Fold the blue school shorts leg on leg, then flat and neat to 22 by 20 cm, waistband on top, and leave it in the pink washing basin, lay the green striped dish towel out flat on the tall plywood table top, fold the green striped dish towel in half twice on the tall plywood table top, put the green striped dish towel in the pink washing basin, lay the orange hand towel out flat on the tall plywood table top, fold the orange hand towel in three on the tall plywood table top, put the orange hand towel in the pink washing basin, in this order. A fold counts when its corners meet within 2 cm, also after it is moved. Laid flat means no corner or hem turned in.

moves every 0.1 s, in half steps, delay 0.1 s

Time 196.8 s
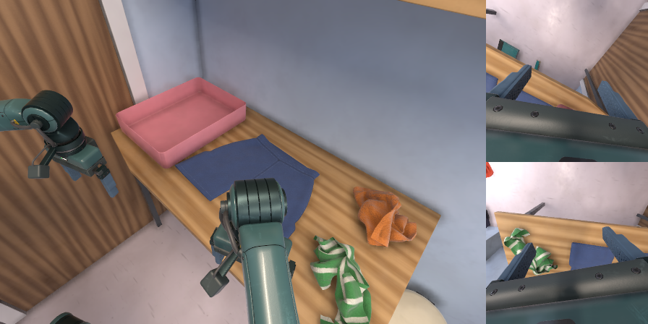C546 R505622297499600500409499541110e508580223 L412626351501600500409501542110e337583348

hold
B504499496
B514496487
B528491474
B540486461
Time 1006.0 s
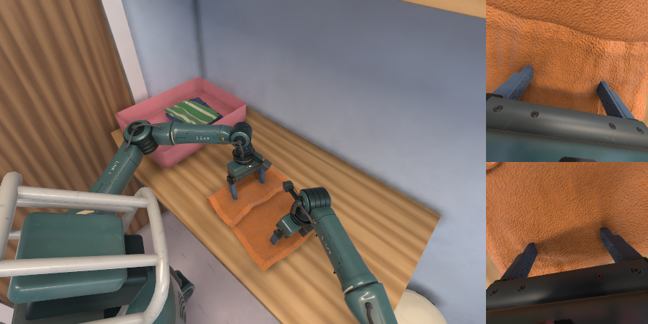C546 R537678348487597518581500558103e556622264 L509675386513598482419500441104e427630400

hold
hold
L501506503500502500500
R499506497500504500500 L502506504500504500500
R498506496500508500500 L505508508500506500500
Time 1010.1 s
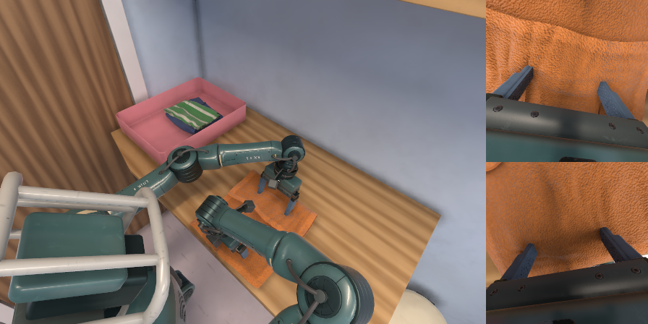C546 R494677340516597516569501428103e533597280 L528676372484598485431500572104e462633376

R487510483 L489502487
R487510483 L488502486
R486510485 L488502486
R486510485 L488502488
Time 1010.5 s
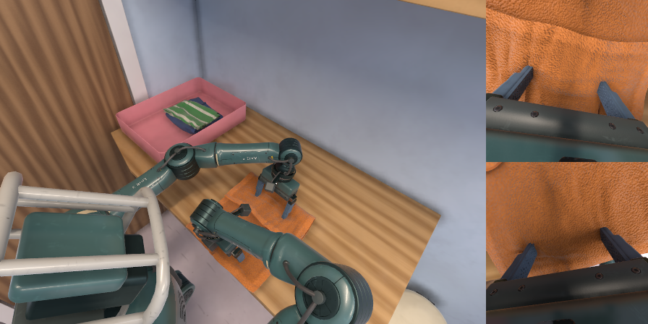C546 R492677337516597516569501428103e533596279 L525675369484597484431500573104e460633379

R488510486 L490502489
R490508485 L492502490
R491508488 L492502490
R493508489 L492502493
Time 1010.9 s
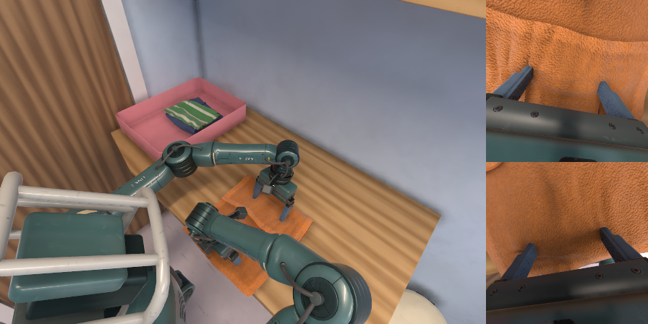C546 R490677335516597516569501428103e532595279 L523675367484597484431500573104e458632381

R493508491 L494502494
R495508492 L496502495
hold
hold
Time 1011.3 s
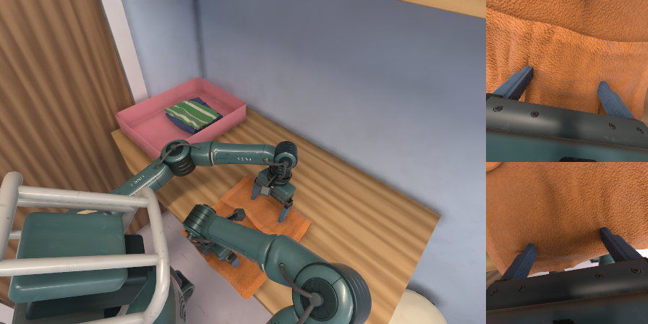C546 R489677334516597516569501428103e532595279 L522675366484597484431500573104e457632381

hold
R498498496 L500492500
R497486493 L501480498500500500500
R498474496498498499500 L503468499500498500500
R501466498498494499496 L501462503500492500497
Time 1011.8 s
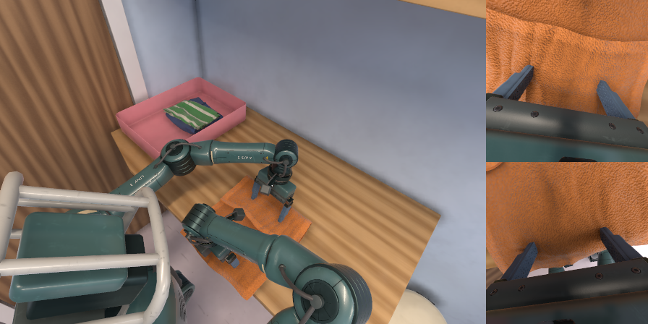C546 R488675333516597515569500428103e531594278 L523672366484597484431500572104e458631380

R507468497498480499500 L498466511501480498500
R516472493500468500497 L496470519501468498497
R528476491499462502500 L491476527500462500500
R537476489499460502500 L485480533500460500497
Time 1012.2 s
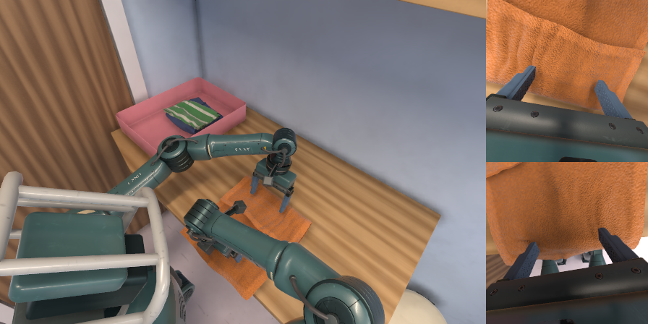C546 R492668332513598518582500443098e537596271 L522665369487597482418500557098e455628382

R544480489500460500500 L481482540500460500500
R548484489500462500495 L480482542500460500500
R550488490498462499500 L480486542500462500500
R550488490498460499497 L478490540500462500495
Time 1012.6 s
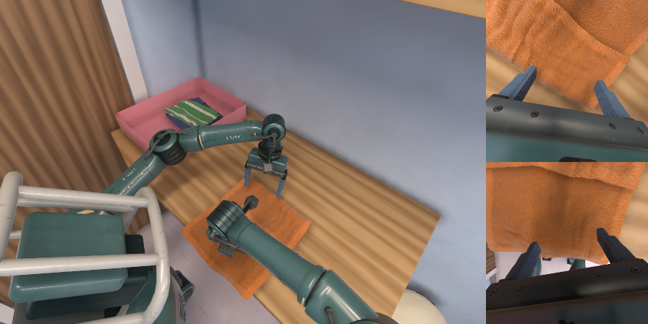C546 R502665330507598521595500469093e546603261 L518661378493597479405500531095e448626387

R548488494500460500500 L478492533500462500500
R545490499501462498497e522526464 L480494525501462498497
R541494501503464490500 L481494519503464490500
R539494505506466483497 L481494516505466484497
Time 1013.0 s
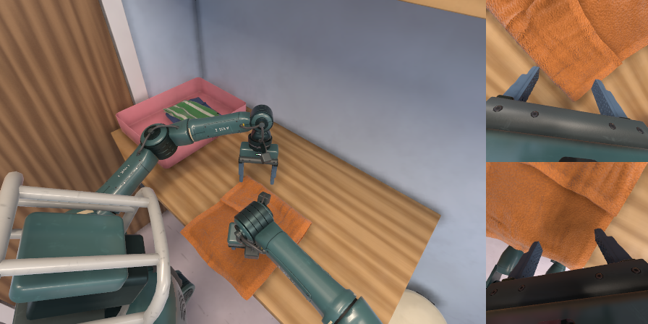C546 R512662329503597523600498496087e551609254 L513660384502598479400503503087e439626393

R540494508507466481500 L482494515505468480500
R540494510507468481500 L482496510507468481497
R541494513507468481500 L481496508507468481500e434492521
R543494514507466481495 L480496507507468481497
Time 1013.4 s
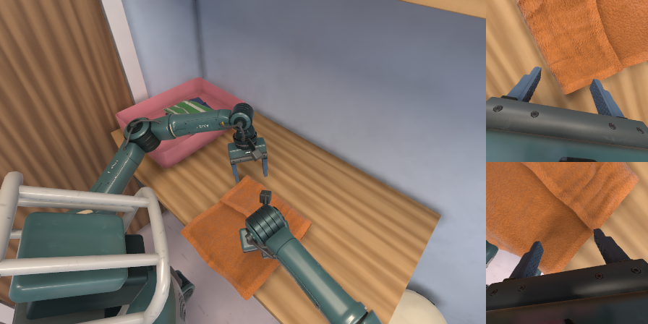C546 R520661331510595530597483520084e553612250 L509659386520597486404518480081e425625399

R544494517509466482500 L478496505507468481500
R543496519510468480497 L479496504505468480500
R543496521510468480500 L478496501505468480500
R545496522507466481497 L478498498507468481495
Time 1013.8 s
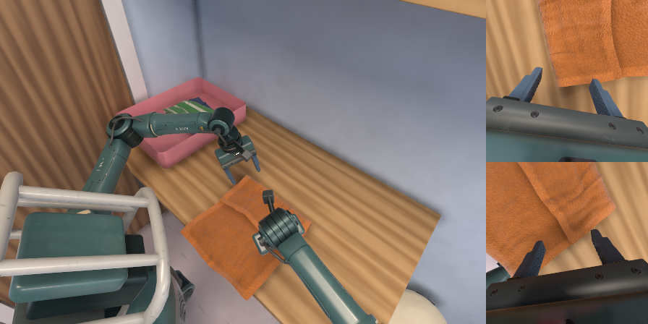C546 R529660335515591539586468541076e555616246 L505658387537593497415532459078e413625402

R546496525507466481500e507514485 L477498496507468481500
R544498524509468482500e504512486 L478498494507468481500
R538498523508472484500 L481498493506472483500
R532498521505478487497 L485500491504478486497
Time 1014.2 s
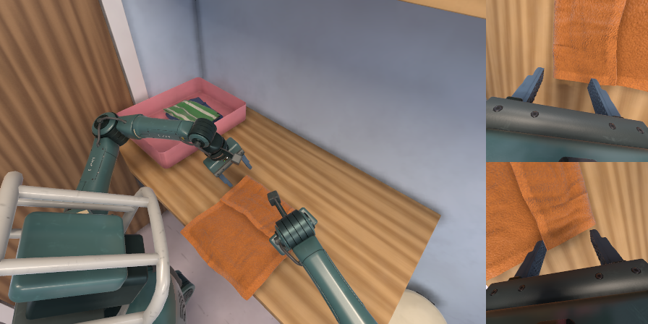C546 R539660339517587547569456557073e556619244 L500657386548587512431546444073e403624402

R522500518504484489500 L488500493503482490500
R516500512504488493500 L491500495501488494500
R509500505502494497500 L497500498500494496500
hold
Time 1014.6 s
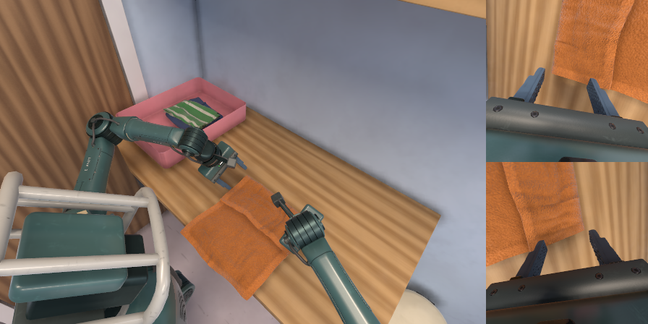C546 R542660342517584551561451562070e557621243 L498657385552584517439550438070e401624402

hold
R500500500
L498500499
hold
B497500500
B487500500
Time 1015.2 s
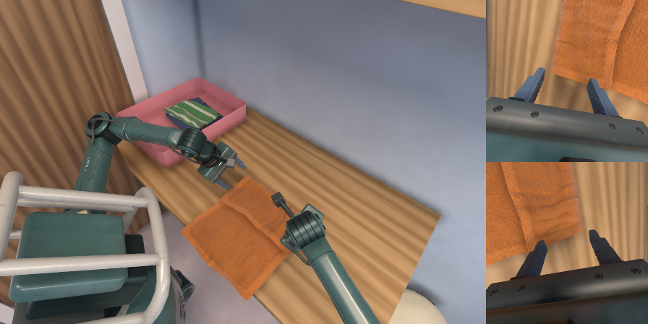C546 R542660342517584551561450562070e557621243 L498658385552584517439550438070e400624402

B474499500
B460499500
B449499499
B441499499
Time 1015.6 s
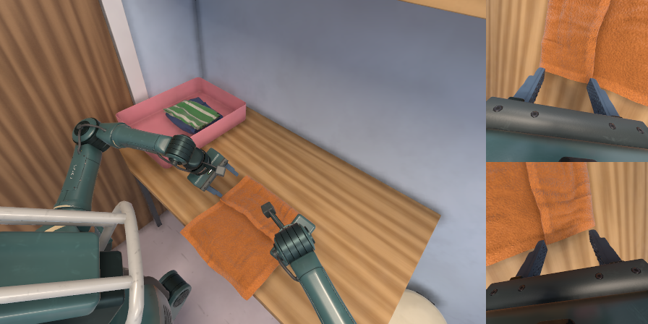C546 R532660331517584551561451562070e546621232 L488658374552584517439550438070e390624391

B437499499
B436499500
B440499500
B446499499
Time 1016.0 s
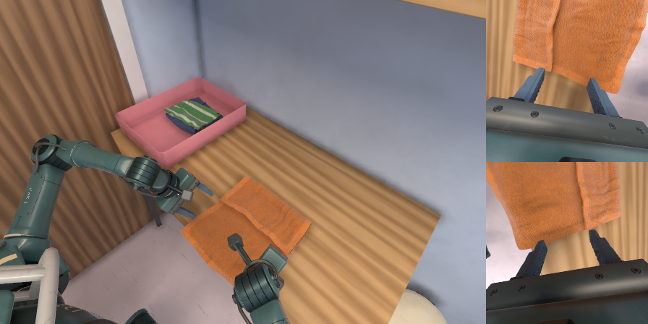C546 R514660311517584551561450562070e528621213 L469657354552584517439550438070e372624372

B455499499
B466499500
B479500500
hold
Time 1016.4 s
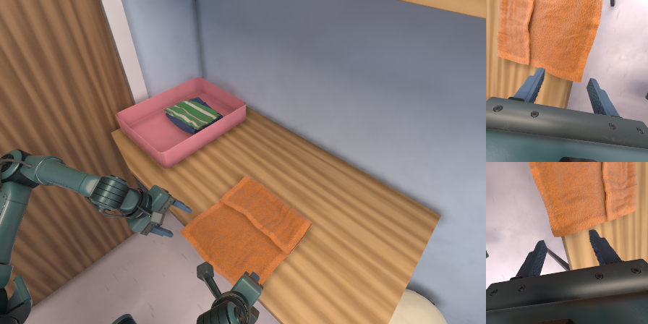C546 R503660300517584551561450561070e517621201 L459657343552584517439551439070e361624361

hold
hold
hold
hold
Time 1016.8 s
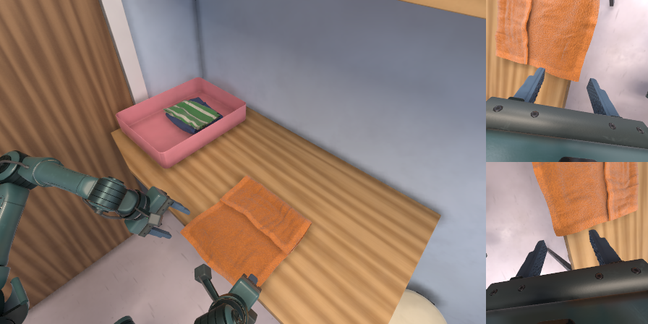C546 R503660300517584551561450561070e517621201 L459657343552584517439550439070e361624361

R499506502506500494500 L497508501506500494500
R495514504514500488500 L496516502513500487500
R495526504521500480500 L493528503520500482500
R497536505523498477500 L493536503525498478500
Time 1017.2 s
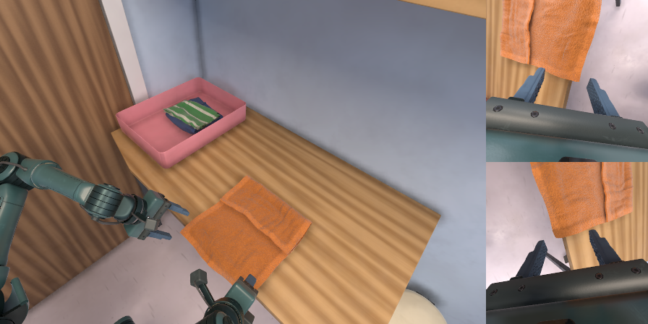C546 R503663301524578558557440557070e518623199 L458661344558578524444560443070e358627361

R497540505526498476500 L496542502526500476500
R497542505526498476500 L497546501524500475500
R500546504524498479500 L500550500521502477500
R501548503522498483500 L500550500519502481500
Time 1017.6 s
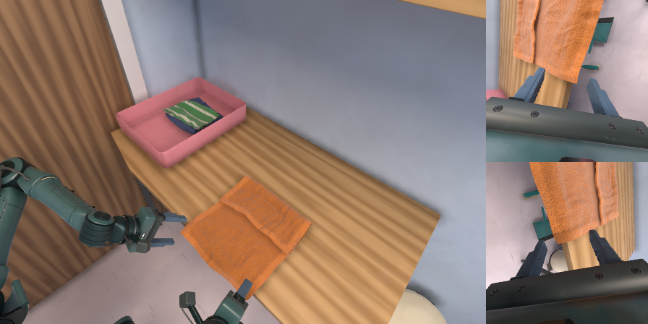C546 R502672302535561571544423545070e520630198 L458670344571561536456578455070e354635363

R502544501517498487500 L502544501514502485500
R502534501513498489500e506528501 L502534501510502487500e497526501
R502518501 L502518501507500492500
R502506501
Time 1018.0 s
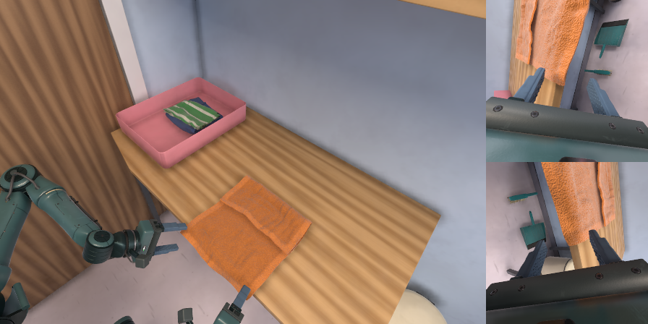C546 R502680302539552576537415538070e521636198 L458678344576551540463585462070e354641364

L500500500
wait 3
L501500503
R501498503
hold
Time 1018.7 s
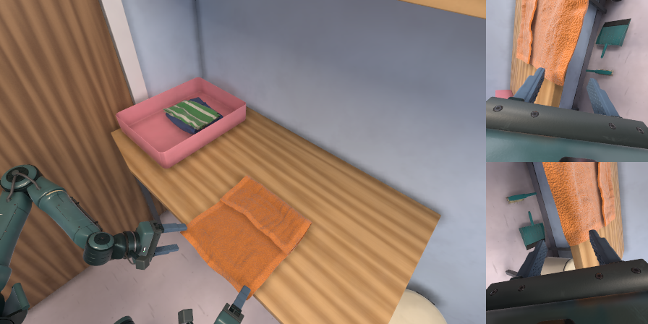C546 R502680302539552576537416538070e521636198 L458678344576551541463585462070e354641364

R500500500
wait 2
R502500501 L502500501
R504500505 L505502503
R507502509 L508502507
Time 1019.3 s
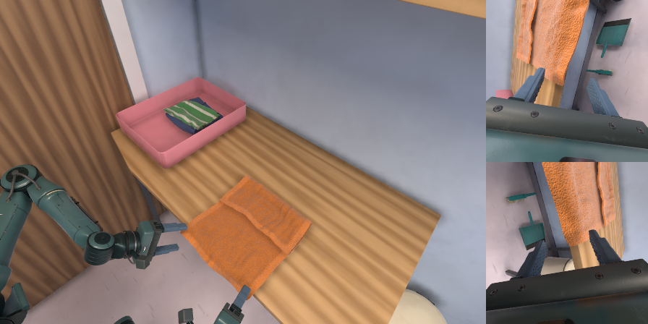C546 R503680302539552576537415538070e521636198 L458678345576551541463585462070e354641364

R507502509 L509502508
R507502509501500498500 L508502507
R509500508 L508502507
R509502508 L508502510
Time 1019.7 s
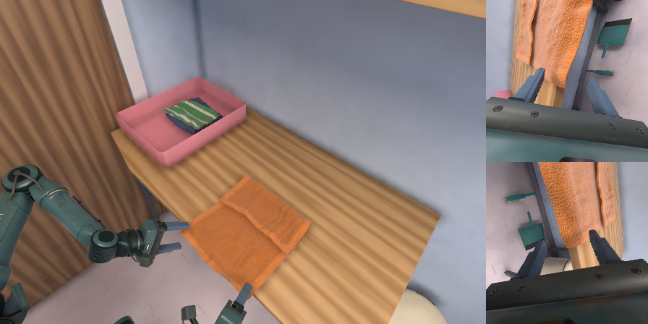C546 R504680304539551576537415538070e521637199 L460678346576551541463585462070e355641364

R508500510 L509502508
R507502509 L508502507500500500497
R508500510 L508500507
R508502510 L508500510
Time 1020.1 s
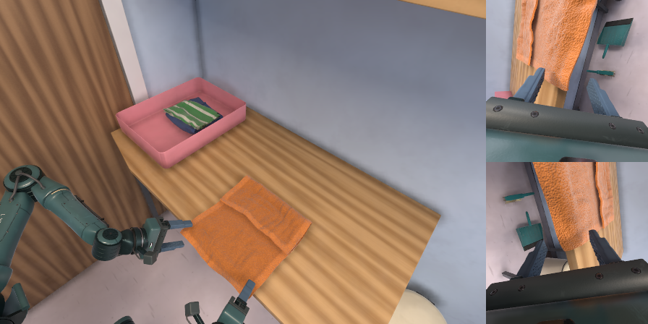C546 R506680306539551576537415538070e521637200 L462679348576551541463585462067e356641364

R507500509500500500497 L508502510
R508500507 L509502508
R509500508 L509500508
R507502509 L508500507
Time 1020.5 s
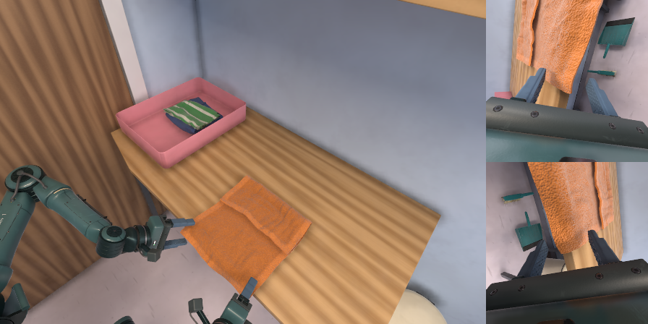C546 R508680307539551576537415538067e521637201 L464679350576551541463585462067e357641364

R505502508 L506500506
R504500505 L506500506
R505498503500500500496 L504500505500502500495
L503498502
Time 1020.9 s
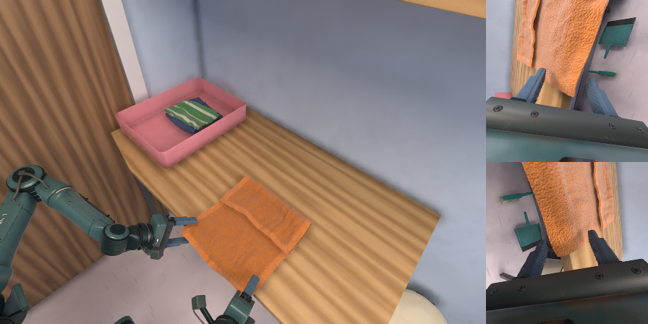C546 R509681309539551576537415538066e522637202 L465679351576551541463585462067e357641364

R502496501500500500492 L502496501500500500492
R500494500 L502492501
R500490500 L502490501
R498488499500500500490 L500488500500500500490
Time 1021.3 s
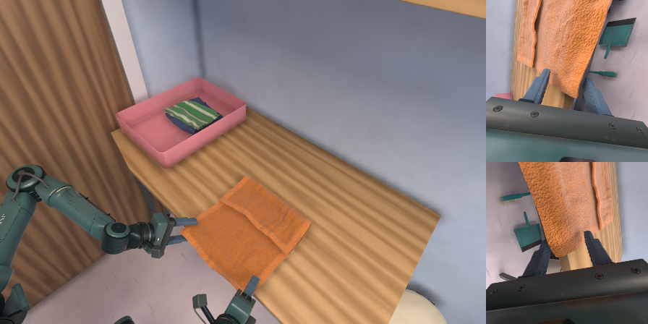C546 R509679309539551576537415538055e521636201 L465678351576551540463585462055e357641364

R498490499 L497490498
R497492498500500500481 L494490494500500500481
R496494495 L494492494
R494494494500500500482 L494492494500500500482
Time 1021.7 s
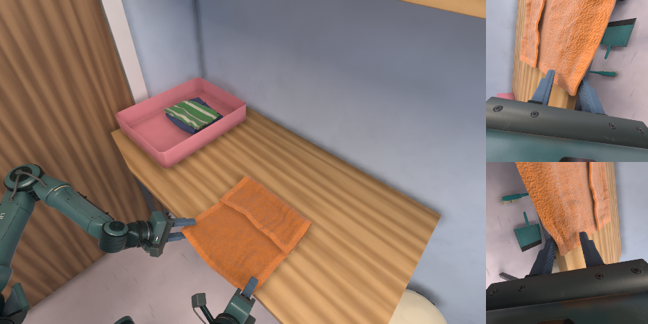C546 R509677309539551576537415538032e521636201 L465676350576551540463585462031e357640364

R494496494 L494496494
R494496494 L496498495
L497498498
hold
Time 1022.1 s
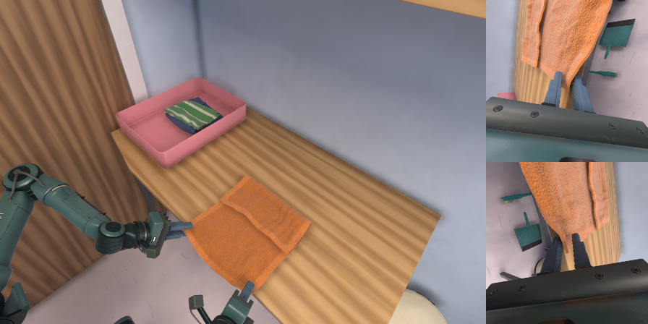C546 R507676307539551576537415538018e521635200 L464675349576551540463585462018e356640364

L500500500
hold
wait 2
R500502500502500501493 L498502499500500500493
R500502500502498501482 L497504498500500500482
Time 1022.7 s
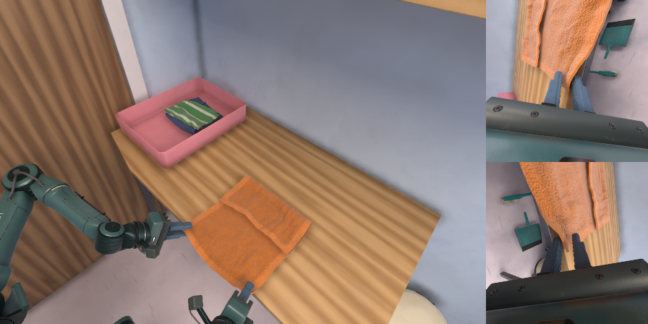C546 R507677307539551577537415538018e521636200 L464675349576551540463585462014e356640364

R498504499 L497506498
R499506497 L498506499
Re498494499 L498504499
Le501492498
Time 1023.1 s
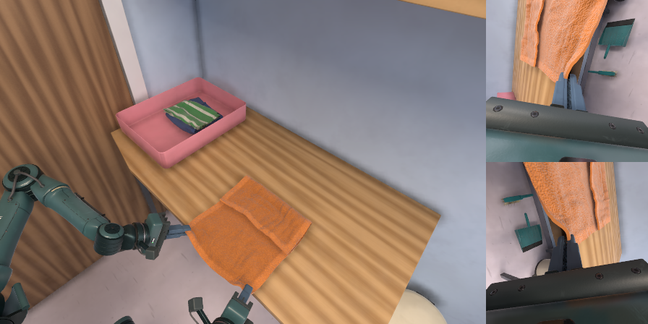C546 R507678307538551577537415538003e521636199 L463676349576551540463585462003e356640364

hold
hold
hold
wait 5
R500494500497502501500 L502494501496498502500
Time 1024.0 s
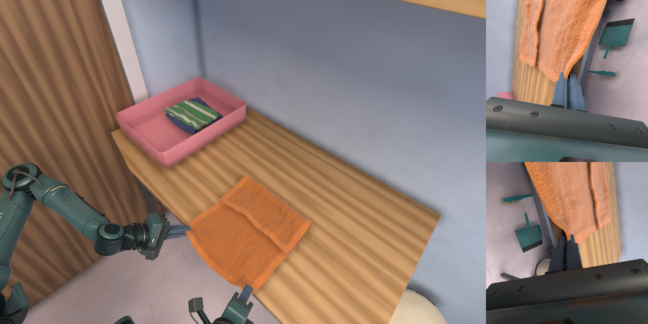C546 R507678307538551577537415538003e521635200 L463676349576551540463585462003e356639364

R501486503492502505500 L503486502494498506500
R504474505490500508500 L506474506490500508500
R508468507486500512500 L507468509488500512500
R509466508483500513500 L508464510485500514500
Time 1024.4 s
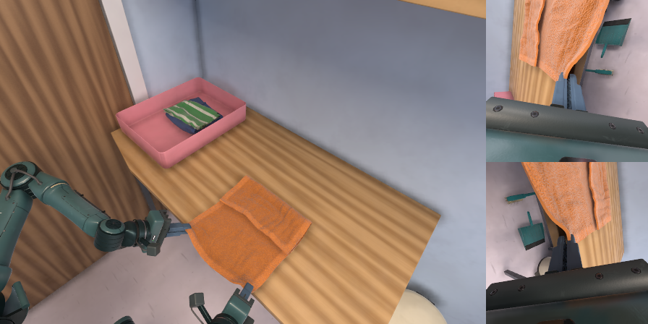C546 R508674308537556574541419541003e520630200 L464672350573557538459581458003e357635363

R510466511481500516500 L510466511483500518500
R512466512480500518500 L512466512481500519500
R513466513479500520500 L512468514480500521500
R512468514479502520500 L514468515478500522500
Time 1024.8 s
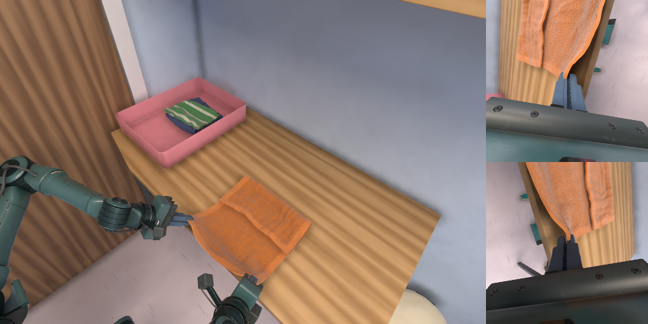C546 R510666310529570565550431552003e518623204 L466665352565570530449569448003e360629362

R512472514480500521500 L516470516479500520500
R511478513484500516500 L513476513484500516500
R509484508488500512500 L509484508489498510500
R504492505 L504492505494498506500
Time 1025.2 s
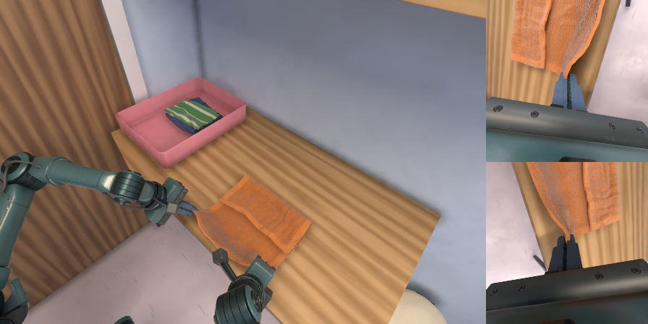C546 R513661313519581556558445560003e517620209 L469659355555581520441555440003e366625361

hold
hold
hold
hold
R500500500499500502500
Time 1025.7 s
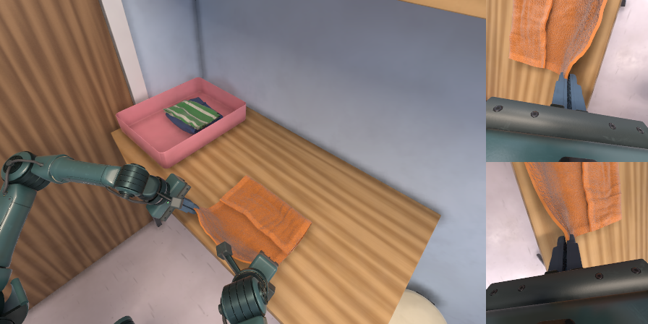C546 R513660313518582555559446560003e517620210 L469658355554582519441553439003e367625361

L500502500
hold
hold
hold
B504500500
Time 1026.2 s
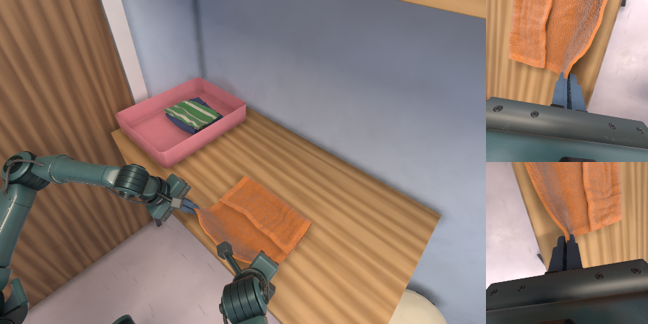C546 R513660313518582555560447560003e517620210 L469659355554582519441553439003e367625361

B516500500
B531500500
B545500501
B554500501
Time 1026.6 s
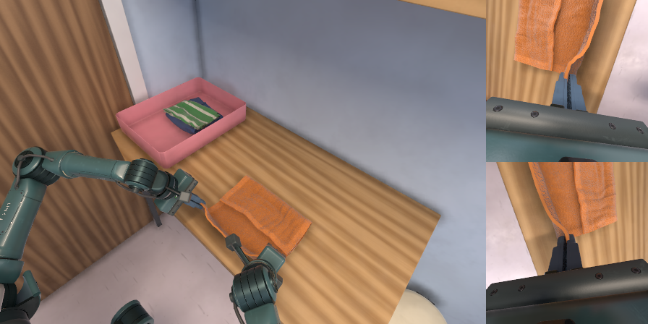C546 R521660321518582555559447560003e525620218 L477658363554582519441553439003e375625369

B557500501
B554500501
B545501501
B530501500
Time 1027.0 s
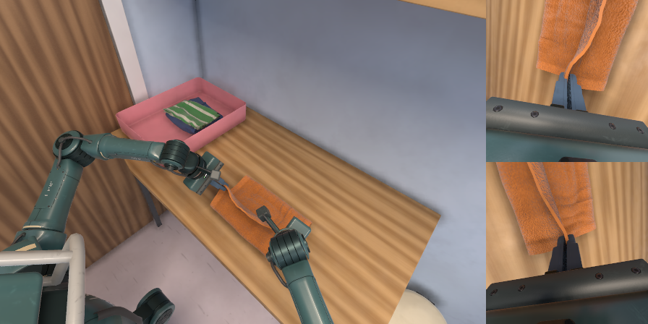C546 R537660338517582554559447561003e541620234 L493659380554582519441552439003e390625385

B514500500
hold
hold
hold
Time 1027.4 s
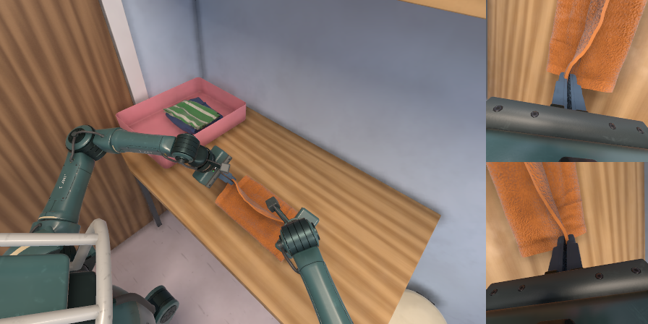C546 R539660341517582555559447561003e543620237 L495659382554582519441553439003e392625387

hold
hold
hold
R502502501498500503500 L503502502496500502500
R504502505494500506500 L505502503494500506500
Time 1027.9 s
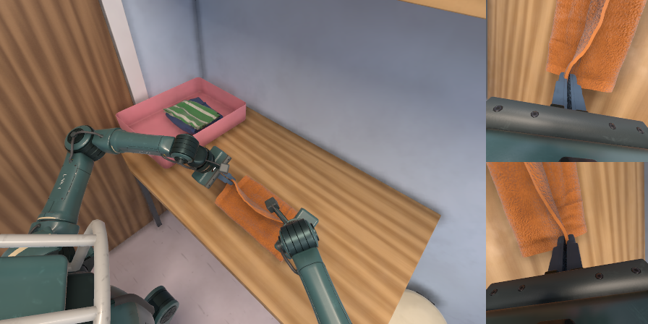C546 R539660341517582554560448561003e543620237 L495659382553583518441552438003e393625387

R506504506491500507500 L506504506493500508500
R506504506491500507500 L506504506493500508500
R508504507493500508500 L506504506491500507500
R509504505493500508500 L509504505491500507500
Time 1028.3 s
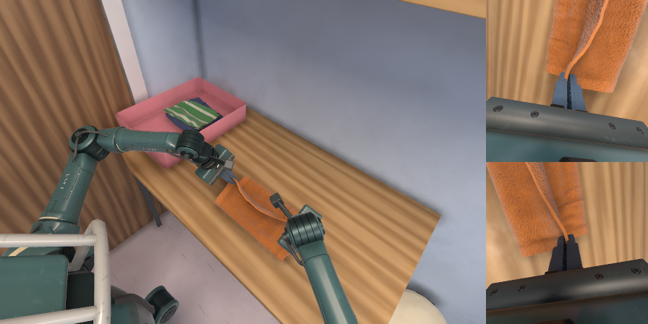C546 R541661342513586550562454564003e543621240 L497659383549586514438545436003e396625387

R509504505493500508500 L508504507493500508500
R506504506491500507500 L506506506493500508500
R506506506490500508500 L506506506492500509500
R506506506492500509500 L505506508492500509500
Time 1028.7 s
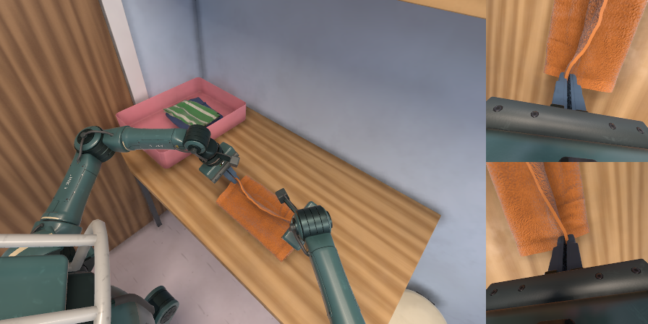C546 R542662343508589544565461566003e543621244 L498660385544589509436538433003e400625387

R507506504493500508500 L506504506493502508500
R506504506491500507500 L506504506491500507500
R506504506490500508500 L506504506491500507500
R506506506492500509500 L506506506491500507500
